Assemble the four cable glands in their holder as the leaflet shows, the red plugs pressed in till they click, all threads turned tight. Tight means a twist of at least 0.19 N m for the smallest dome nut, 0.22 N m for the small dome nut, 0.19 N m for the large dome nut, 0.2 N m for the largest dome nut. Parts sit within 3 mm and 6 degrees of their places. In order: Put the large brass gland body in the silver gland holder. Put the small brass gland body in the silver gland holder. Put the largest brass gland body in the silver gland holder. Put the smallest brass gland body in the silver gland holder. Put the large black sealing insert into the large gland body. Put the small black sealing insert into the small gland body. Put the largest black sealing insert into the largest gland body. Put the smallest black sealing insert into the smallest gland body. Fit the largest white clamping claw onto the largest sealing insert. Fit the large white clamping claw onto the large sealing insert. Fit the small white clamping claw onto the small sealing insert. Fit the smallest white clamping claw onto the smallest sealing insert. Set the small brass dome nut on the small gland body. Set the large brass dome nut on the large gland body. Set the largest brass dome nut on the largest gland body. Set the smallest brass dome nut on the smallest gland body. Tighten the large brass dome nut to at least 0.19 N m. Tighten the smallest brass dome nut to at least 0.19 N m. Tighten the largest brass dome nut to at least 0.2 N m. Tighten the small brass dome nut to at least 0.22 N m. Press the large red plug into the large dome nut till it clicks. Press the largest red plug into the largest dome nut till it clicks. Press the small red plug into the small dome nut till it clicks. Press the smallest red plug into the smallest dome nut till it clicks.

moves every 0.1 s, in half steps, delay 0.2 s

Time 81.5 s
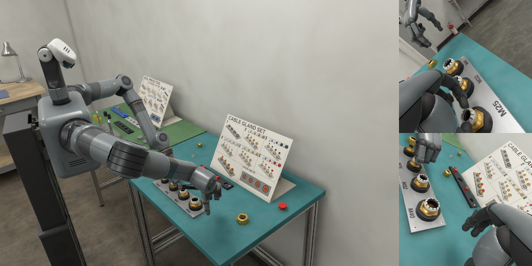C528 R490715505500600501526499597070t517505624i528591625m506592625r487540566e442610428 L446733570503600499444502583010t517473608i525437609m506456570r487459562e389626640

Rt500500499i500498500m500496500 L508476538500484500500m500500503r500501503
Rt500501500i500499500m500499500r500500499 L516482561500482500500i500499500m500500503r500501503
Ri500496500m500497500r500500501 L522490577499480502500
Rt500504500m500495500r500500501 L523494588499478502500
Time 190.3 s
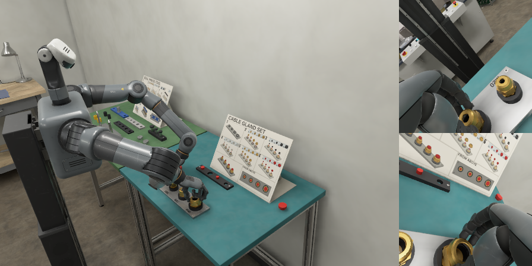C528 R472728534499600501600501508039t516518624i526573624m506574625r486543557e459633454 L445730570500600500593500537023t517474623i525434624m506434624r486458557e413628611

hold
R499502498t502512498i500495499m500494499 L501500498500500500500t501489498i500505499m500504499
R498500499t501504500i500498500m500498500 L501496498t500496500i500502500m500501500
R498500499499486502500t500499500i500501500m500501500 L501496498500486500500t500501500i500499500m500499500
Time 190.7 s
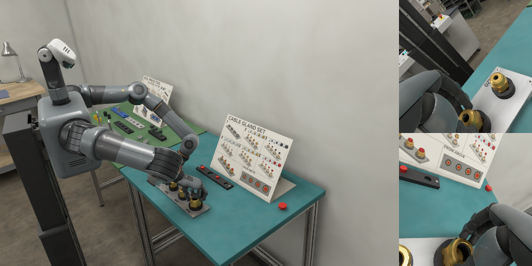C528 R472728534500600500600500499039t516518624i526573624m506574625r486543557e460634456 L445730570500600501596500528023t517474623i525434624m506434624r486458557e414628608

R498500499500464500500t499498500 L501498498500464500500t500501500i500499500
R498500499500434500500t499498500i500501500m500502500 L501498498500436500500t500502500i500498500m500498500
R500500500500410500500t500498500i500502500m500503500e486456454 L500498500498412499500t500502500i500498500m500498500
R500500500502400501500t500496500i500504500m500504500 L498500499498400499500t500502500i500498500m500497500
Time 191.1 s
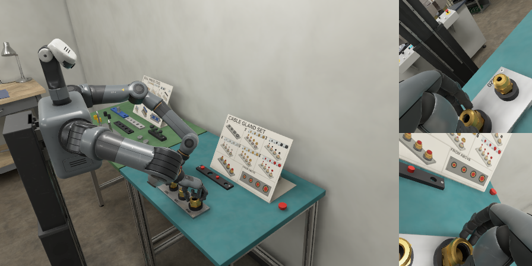C528 R472728534499600500599501512042t516516624i526574625m506575625r486543557e459633454 L445729570499600501592500540027t516476624i525433625m506433624r486458557e413628611

R498498501501398502500t500497500i500504500 L499500502500398500500e448484573
R498498499500398500500r500499502 L500500500500398500500i500498500r500501504
R501498498502396501500t501501500r500499505 L500500500499396498500m500499500r500501505
R501500498501396502500r500498506 L498500499499396498500m500499500r500501505
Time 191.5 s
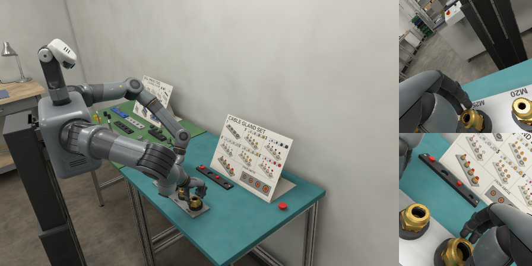C528 R472728534499600500568501573049t516513624i526578625m506579625r486543557e456624445 L445729570499600501544499590031t516478624i526430625m506430624r486458557e403626626

R500500500499398502500r500499506 L498498499498398499500i500499500r500501505
R502498501500398500500r500499505e523500544 L498500499498398499500r500501505
R502498501502396501500 L500500500501398498500
R503500497499396502500 L501500498501398498500
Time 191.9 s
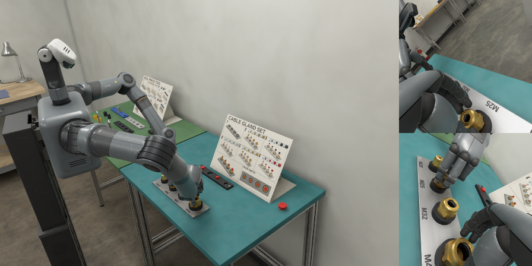C528 R472728534500600500498500600050t517513624i526579625m506579625r487541563e458619449 L445729570499600501469499595033t516478624i526429625m506429624r487459563e392623637

R502500499499398502500 L501500498501398498500
R502500501499398502500 L500500500500398500500
R499500504498396499500e519510595 L498500501502396501500e524526480
R501498504498396499500 L498502501502398501500
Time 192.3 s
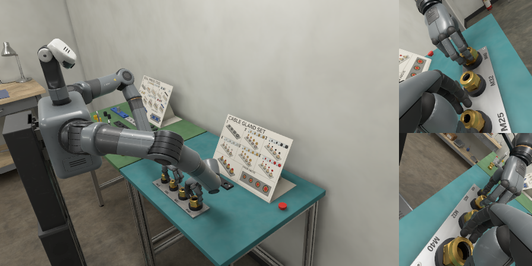C528 R472728533500600501423499563049t517513624i526579625m506579625r487540566e464623465 L445729570499600500407500538033t516478624i526428625m506429624r487460566e393620637

R501498502498396499500 L499502498502398499500e533552464
R501500502498398499500 L499500498504398499500
R501500502498398499500 L499500496504398501500e530564452
R499498502500396500500 L499500496502398501500
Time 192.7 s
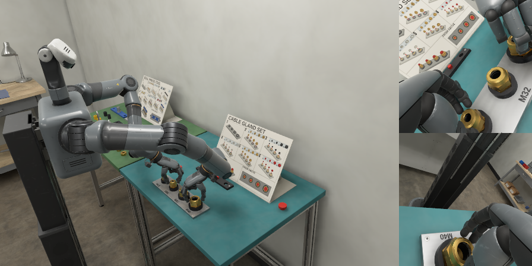C528 R472728533499600501400500491049t517513624i526579625m506579625r487540566e466624484 L445729570500600500407500463033t516478624i526428625m506429624r487460566e399630630

R499498502500404500500 L499500498502406501500e517562453
R499500502498438499500 L497500497502440501500
L499500498
hold
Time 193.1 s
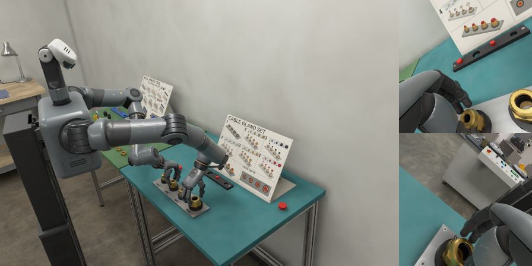C528 R472728533499600501430500429049t517513624i526579625m506579625r487540566e465622495 L445729570499600500454500411033t516478624i526428625m506429624r487460566e402642622

L501500498502500501500
hold
hold
R498500499t500503500i500497500m500497500 Lt500497500i500503500m500502500
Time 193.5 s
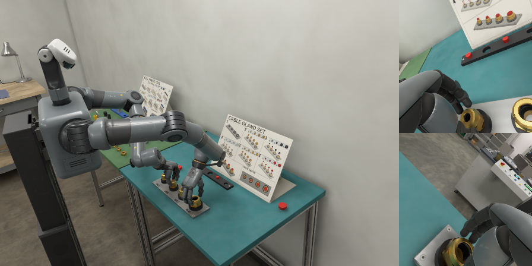C528 R472728533499600500433500426049t517513624i526579625m506579625r487540566e465622496 L445729569499600501457500410033t516478624i526428625m506429624r487460566e403642621

Rt500505500i500495500m500495500 L501502502500502500500t500494500i499505500m500505500
R498500499500502500500m500495500 Li499505500
R498500499500506500500t500501500i500495500m500495500e501510488 L500500500500504500500t501500500i499506500m500505500
R498502499500518500500i500495500m500494500 L500500500500518500500t501501500i500501500m500505500
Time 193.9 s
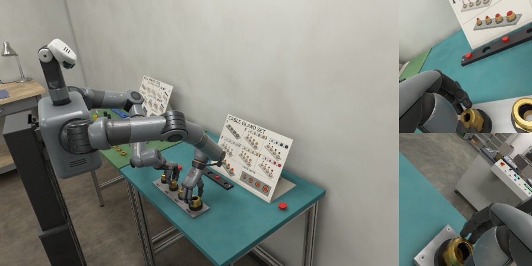C528 R472728533499600500433500426045t517516624i526577625m506577625r487540566e465622496 L445729570499600501457501410028t516475624i526431625m506431624r487460566e403642621

R501502498500536500500t500505499i500499500m500499499 L500502500500536500500t501495499i500503499m500501500
R500502500500564500500t501512498i500498499m500497498r500500498 L500502500500564500500t500487497i500504498m500501498r500500498e492460529
R500504500500588500500t502518497i500495499m500495498r500500497 L501502498498588499500t500486496i500505498m500502498r500500497
R500504500500598500500t502517497i500493499m500493498r500500497 L501502498498598499500i500506499m500504498r500500497e480440542
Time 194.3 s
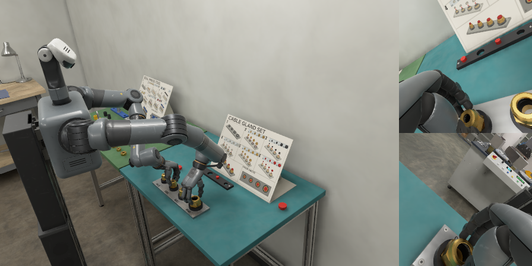C528 R472728533499600500423499436041t516515624i526573625m506573625r487540566e465624492 L445729570499600501444501417026t517476624i525433625m506435625r487460566e402640623

R498504499500602500500t502517497i499492499m500492498r500500497 L500502500500602500500t502486497i499507499m500506499r500500497
R498504499502602501500r500500497 L500502500500602500500t502485497m500507498r500500497e473444536
R500504500502602501500r500500497 L500504500498602501500i499508498r500500497
R500504500502600501500r500500497 L500504500498600501500t502484496r500500497e477464523
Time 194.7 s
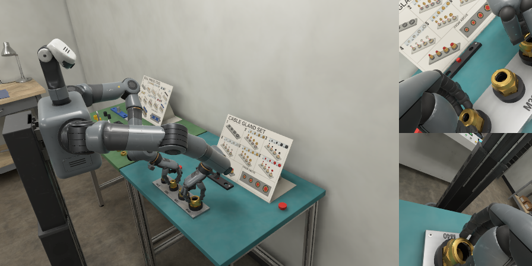C528 R472729534500600500400500501039t516518623i526573625m506573624r487540563e466626479 L445730570500600502404500473024t516473623i525433625m506433624r487460563e398628632

R500504500500602500500 L500504500498602499500
R500504500500602500500t503517497r500501498 L500504500500602500500r500499498
R500504500502602501500 L500504500499600502500
R500504500502602499500 L500504500499602502500
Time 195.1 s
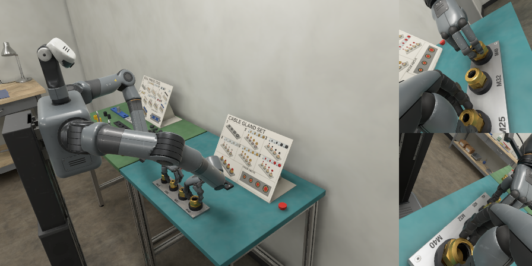C528 R472729534500600500429500570038t516518623i526573625m506573624r487540559e463624460 L445730570500600501412500547023t516474623i525434625m506434624r487460559e393619637

R500504500501602498500r500501499 L500504500498602501500r500499499
R502504501500602500500 L500504500498602501500
R502504501500600500500e494502486 L501504498499600502500
R502504501501602498500 L501504498499600502500
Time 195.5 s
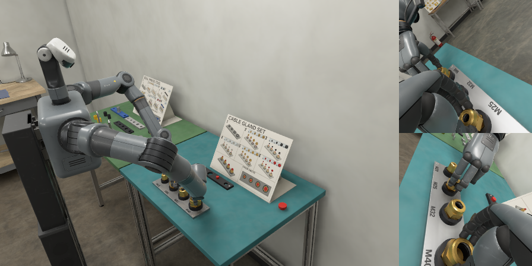C528 R472729534500600500498500600038t516518624i526573625m506573624r487541558e458621448 L445730570501600501470499595023t516474623i525434625m506434624r487458558e392623637

R500504500498602499500e504524509 L500504500501600502500
R500504500498602499500 L501504498501602502500
R500504500499600498500e516540540 L501504498499602502500
R500504500499600498500 L501504498499600502500
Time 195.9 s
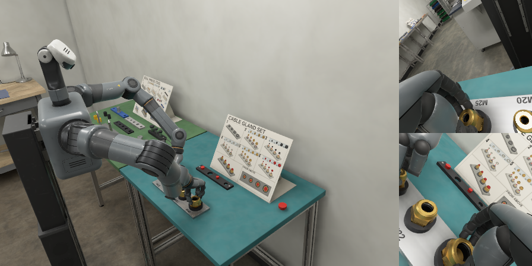C528 R472729534498600500574501567038t517517624i526572625m506572624r487542557e458624448 L445730570500600501552499585023t516474623i525434625m506434624r487458557e405628623

R500504500498594499500e515548552 L501504498502592501500
R498504499498560499500 L501504498502558501500
R498504499
R498504499498504499500 L499504498500504500500
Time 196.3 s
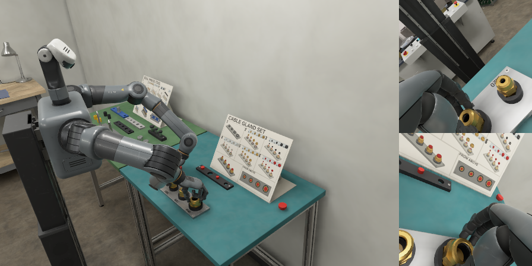C528 R472729534499600501600501510038t516518624i526572625m506573624r487542557e460632455 L445730570500600500593500538023t516474623i525434625m506434624r487458557e412629611

hold
hold
R500502500t502513498i500495499m500495499r500501499 L501500498t502488497i500505498m500505498r500499499
R500500500t500504500i500498500m500498500r500501500 L501498498500498500500t501496499i500502499m500502499r500500499
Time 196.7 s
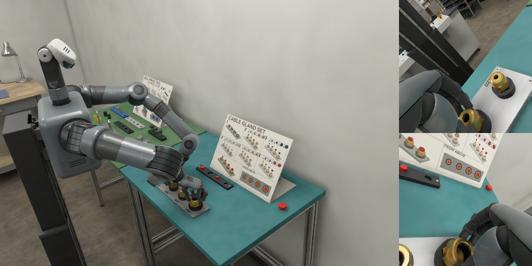C528 R472729534499600500600501499038t517518623i526572625m506573624r487542557e460633457 L445730570500600500596500528023t516474623i525434625m506434624r487458557e413629609

R500498500500484500500t500499500i500501500m500501500r500499500 L499498498500484500500t500501500i500499500m500499500r500501500
R500500500500464500500t500499500i500501500m500501500r500499501 L499498498500464500500t500501500r500501501
R500500500500436500500t500499500i500502500m500502500e491466464 L501500498500436500500t500502500i500498500m500498500
R498500499500414500500t500498500i500502500m500502500 L501500498500412500500t500502500i500498500m500497500
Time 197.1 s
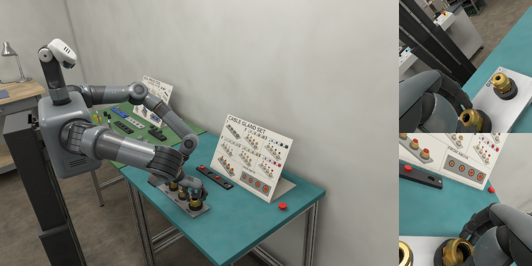C528 R472729534499600500599501512042t517516624i526574625m506574625r487542557e460632455 L445730570500600501592500540027t516476624i525433625m506433624r487458557e412629612

R498500499500404500500t500495500i501507500m500506500r500500501e485454456 L500500500500400500500t500505500i501494500m500494500r500500501
R498500501500400500500t500493500i501509500m500508500r500499505 L500500500498396499500t501506500i501493500m500494500r500501505
R498500501502400501500t500496500m500507500r500498506 L500498500499398498500t501504500i500495500r500501505e446484568
R498498499501400502500r500499506 L500498500499398498500t501501500r500501506
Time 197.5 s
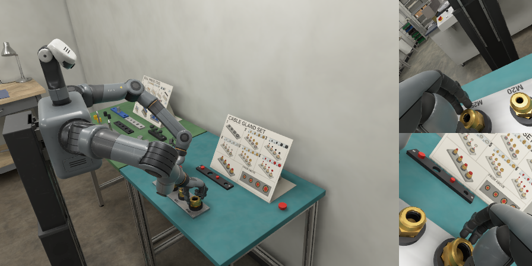C528 R472729534500600499576500565050t517512624i526579625m506579625r487542558e458625448 L445730570499600501552499585035t516479624i526428625m506428624r487458558e406629623

R501498498499398502500r500500504 L500500500498396499500r500500505
R501500498499400502500r500500503 L500500500498396499500m500499500
R500500500501400502500 L500500500501396498500
R500500500501400502500 L502498499501398498500
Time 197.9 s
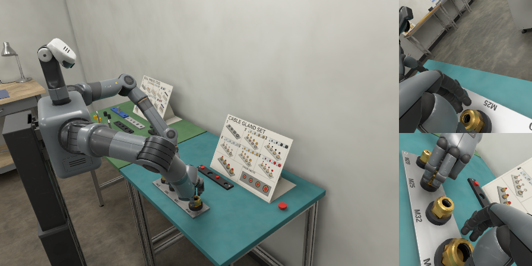C528 R472729534500600500511500599058t517509624i527584625m506584625r487540565e457620447 L445730570499600501478499597040t517482624i526425625m506426624r487460566e394625636

R501500498500400500500 L502498499499398498500
R502498501500400500500 L501500498499398498500
R500498500499400502500 L500500500500398500500
R499498502499400502500 L499500504502398501500e511540489
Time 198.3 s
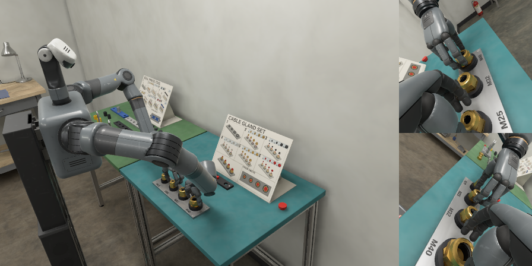C528 R472729533500600501441500580058t517509624i527584625m506584625r487540567e461621456 L445730570500600500416500555040t517482624i526425625m506425624r487459566e393618637

R499500502498400499500 L499502504502398501500
R499500502498400499500 L498502501502396501500e523562471
R501498502498400499500 L498500499504398499500
R502500501498404499500 L499500498504402499500e528564454
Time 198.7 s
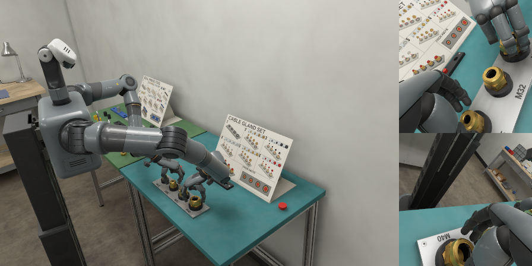C528 R472729533500600501402500518058t517509624i527584625m506584625r487540567e465624472 L446730570499600499402499481040t517482624i526425625m506425624r487459566e395625634

R500504500498426499500 L499504498504426501500
R499508502500448500500 L499510498502450501500
R499512502500458500500 L498512499502458501500e509532474
R499510502498464499500 L500510500502464501500e509526476
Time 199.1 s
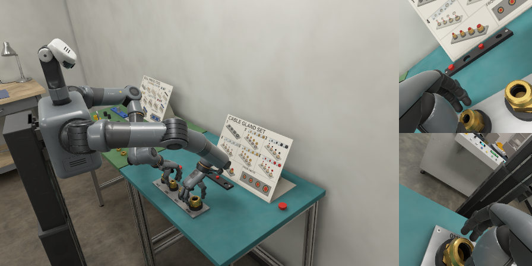C528 R472729533499600501409500458058t517509624i527584625m506584625r487540567e466625488 L445730570499600500432500427040t517482624i526425625m506425624r487459566e400638627

R499506502498478499500 L501506498501478498500e504518485
hold
hold
hold
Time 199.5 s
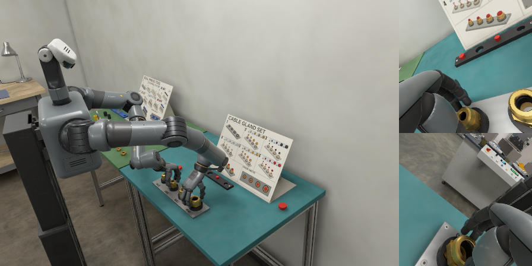C528 R472731533499600500420499439058t517509624i527584625m506584625r487540567e465626493 L445732570500600501450500414040t517482624i526425625m506425624r487459566e401643622

Rt500505500i500495500m500495500 Lt500495500i500505500m500504500
hold
Ri500495500m500495500 Lt500495500i500505500m500504500
Rt500504500i500495500m500495500 Lt500496500i500505500m500504500
Rt500504500i500495500m500495500 Lt500501500i500505500m500504500
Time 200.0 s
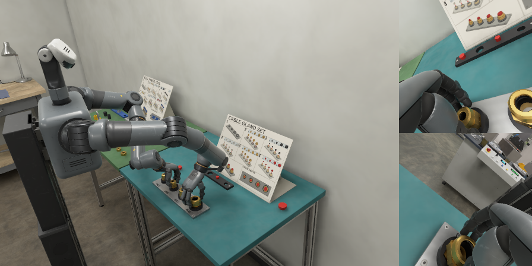C528 R472731533499600500420500440050t517513624i527580625m506580625r487540567e465626493 L445732570500600501449501414032t517478624i526429625m506428624r487459566e401643622

Rt500504500i500495500m500499500 Li500500499m500504500
Rt500500499i500499500m500499500 Li500499500m500502501
Rt501511498i500495499m500494498r500500499 Lt501488498i499507499m500504499r500500499
Rt502522496i499490498m500489497r500500497 Lt502478495i499512498m500508497r500500497
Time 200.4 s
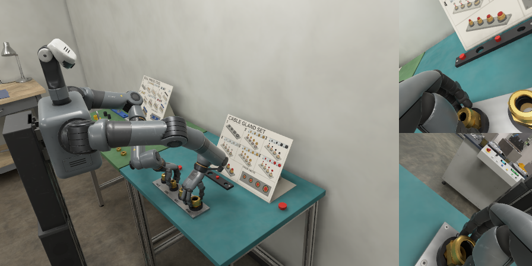C528 R472731533499600500420499440045t517515624i526575625m506577625r487540567e465626493 L445732570500600501449501414031t517478624i526430625m506432625r487459566e401643622

Rt502529494i499486497m500486496 L500500500t502479494i499512497m500509496
R500500500500522500500r500500497 L500500500500524500500t502479494i499512497m500510496r500500497
R498502499500562500500t502529493i499485497m500485496r500500497 L500502500500566500500r500500497e494458527
R498504499500590500500r500500497 L500502500500594500500t502478494i499513496
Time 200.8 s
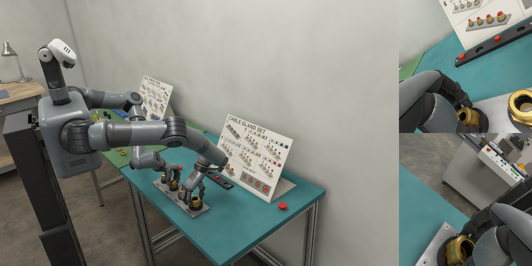C528 R472731533499600500419500441041t517517623i526575625m506576624r487540564e465626493 L445732570500600501447500415026t517475623i525432625m506433624r487459564e401643622

R498504499500598500500r500500497 L500504500500602500500t502476493i499514496m500511496r500500497e482436543
R500504500502600501500 L500504500500604500500t503473491i499516495m500512495
R500504500502602501500t504529493r500501497 L498504499499606502500t503471490m500513495r500499497e475442537
R500504500500602500500 L500504500499606502500
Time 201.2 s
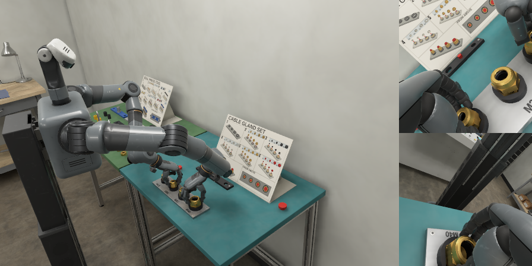C528 R472731533500600500401500512041t516517623i526574625m506576624r487540560e465628477 L445732570500600501403500477026t517475623i525433625m506433624r487459560e398629632

R500504500500602500500e485488419 L502504501500608500500r500499498e478466525
R500504500502600501500r500501499 L501502502498606499500
R502504501502598501500 L501502502499604502500
R502504501500598500500 L501504502499604502500
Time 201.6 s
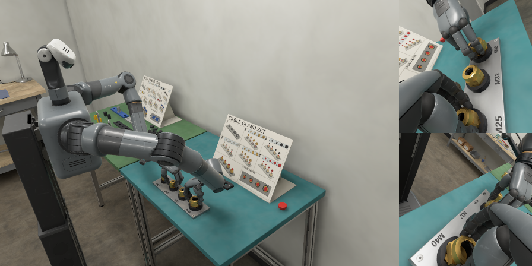C528 R472731534500600500430500572041t516517624i526574625m506575624r487541557e464626464 L445733569500600501411500545024t517475623i525435624m506433624r487458557e394622636

R502504501500600500500 L503504503500606500500
R500504500501602498500 L503504503498606499500
R502504501501600498500 L504504501498604501500
R502504499502600501500 L504504499499604502500
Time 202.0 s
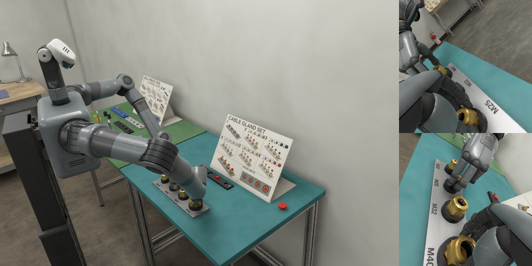C528 R472731534499600500507500600041t515517623i526574625m506576624r487542557e458623448 L444733570500600501479499598024t518474623i525435624m506433624r487458557e393627637

R505504497500602500500t508530492r500501499 L504504499499606502500
R503504497498578499500 L505502497499582502500
R496502501501538498500t512529493i499485497m500490497 L503502497500540500500
Lt496473490i499513496r500499499
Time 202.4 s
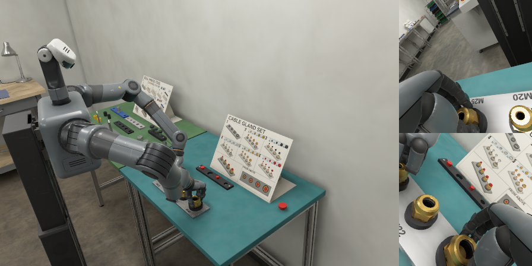C528 R473732534499600500568501573038t509519623i526575625m506571624r486543556e457626446 L445733570499600500548500588023t522474623i525435624m506434624r487458557e403631626

Rt517528493i498483496
hold
Rt518529493 L503502497500514500500t494473490
L503502497500538500500
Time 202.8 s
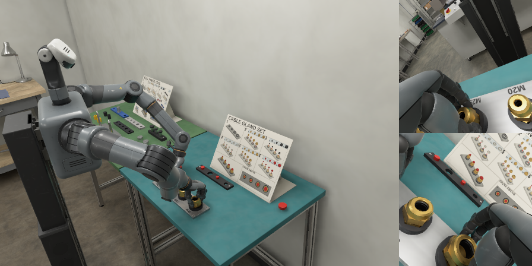C528 R473732533500600500571500570038t508519622i526575625m506572624r486543556e456627446 L445733570500600501552500586022t522473623i525435624m506434624r486457556e404631625

Rt520529493 L501502496500542500500t492474491
L503502497500524500500
R495502503
Rt521529492i498482496m499491497 Lt488474491m500511496
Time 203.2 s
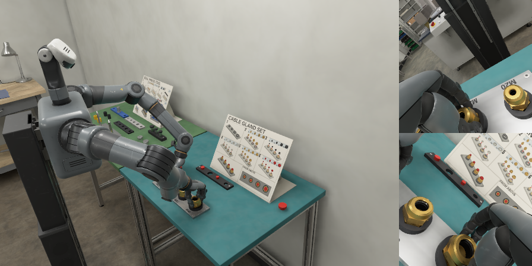C528 R473732533500600500571500571038t509519623i526575625m506571624r486543556e456626446 L445733570500600501568500573022t525472623i525435624m506434624r486457556e407631620

hold
Rt511515498i499491499m500495499 L503500497t495487496i500507498m500506498
R495498505499506502500t499500500i500499500m500500501 L501498496t501500500i500501500m500501500
Rt499499500i500501500m500501500 L501498496498506499500t500501500i500499500m500499500
R495498505500506500500t500499500i500501500m500501500 Lt499501500i500498500
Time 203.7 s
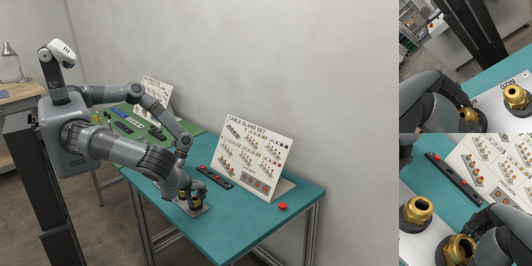C528 R473732533500600500571500571039t510518623i526576625m506571624r486543556e456626446 L445733570500600501568500573022t525472623i525434624m506433624r486457556e407631620

Rt501499500i500502500m500502500 L502498499500504500500t498502500i500498500m500498500
R498498501t501498500i500502500m500502500 Lt498502500i500498500m500498500
R498492501t505493500i501507500m500509500r500499504 L499492498t495507500i501493500m500492500r500501504
R499482502t507492500m500510499r500497506 L498480499t492508500i501493500m500493500r500503506
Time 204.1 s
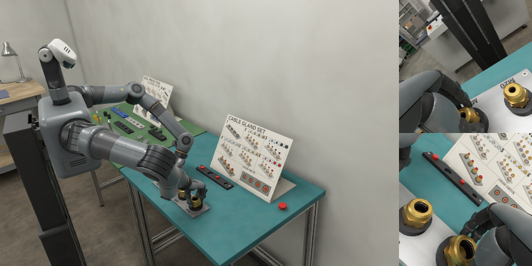C528 R472731534499600500573501569045t508515623i526578625m506575625r486543556e457626446 L445732570500600500570500571028t526476623i525431625m506431625r486457556e407631620

R500474500t507495501i500503500m500507500r500498507 L500472500t491507500m500496500r500502507
R498472499t504500500m500502500r500499506 L499472502t494502500r500501506
R500470500500498500500t501502500r500500504 L498472499500498500500t498499500r500500504
R500472500t500502500m500499500 L500472500
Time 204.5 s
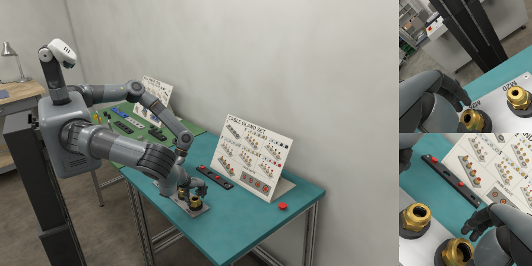C528 R472728534499600500573501568060t515508623i527584625m506584624r487540562e456624445 L445729570500600500570500571043t519483623i526425625m506424625r487460562e407629621

R500478500r500500501 L500480500r500500501
Rr500500501 L500490500r500500501
hold
hold
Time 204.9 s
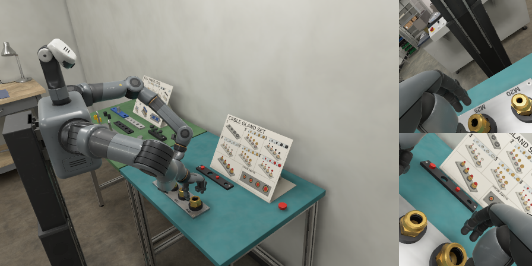C528 R472722534499600500572500569058t516510623i527584625m506584624r487540566e456620444 L445723570500600501570500572042t516483623i526424625m506424625r487460566e406625623

hold
R499500498 L498500499
R495500496 L495500496 B502500500
R491500495 L489500495 B505500500
R487500494 L487500494 B508500500
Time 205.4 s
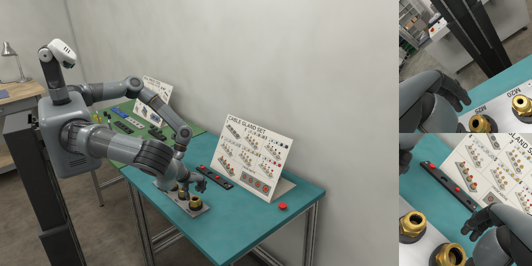C528 R472722534499600500572501569057t516510623i527584625m506583624r487540567e455620444 L445723570500600500570500572042t516482623i526424625m506424625r487460567e406625623

R483502493e497496495 L483502493 B510500500
R480502490 L481502493 B512500500
R478500490 L478500490 B513500500
R474500489 L474500489 B514500500
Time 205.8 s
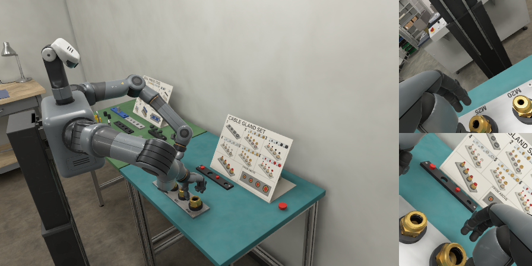C528 R472722534499600500572500569057t516510623i527584625m506583624r487540567e459620444 L445723570500600501570500572042t516482623i526424625m506424625r487460567e409624626

R472500488 L472500488 B515500500
R472500488 L473500486 B515500500
R476500489 L474500489 B515500500
R478500490 L476500489 B514500500
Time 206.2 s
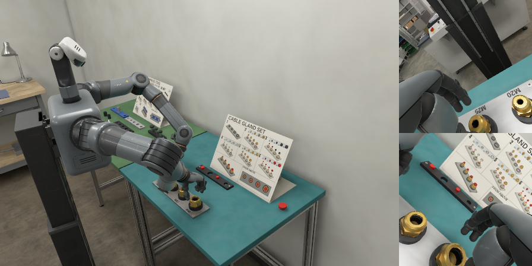C528 R472722534499600500572500569057t516510623i527584625m506583624r487540567e461620444 L445723570500600501570499572042t516482623i526424625m506424625r487460567e413623629

R478500490 L478500490 B512500500
R480500490 L482498491 B510500500
R484500491 L483498493 B508500500
R489500495 L489500495 B506500500
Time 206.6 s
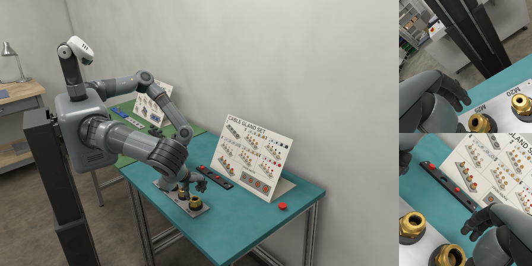C528 R472722534499600500572501569057t516510623i527584625m506583624r487540567e465621444 L445723570500600500570500572042t516482623i526424625m506424625r487460567e417622633

hold
R498500499
hold
L498498499
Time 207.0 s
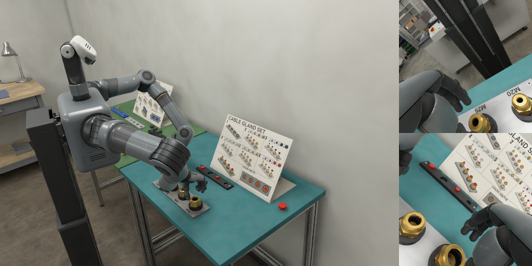C528 R473722534499600500572501569057t516510623i527584625m506583624r487540567e467621444 L445723570500600500570500572042t516482623i526424625m506424625r487460567e419621634

hold
hold
hold
R515500498500502500500t500505500i500497499m500495500 L502500515500490500500i500501500m500501500
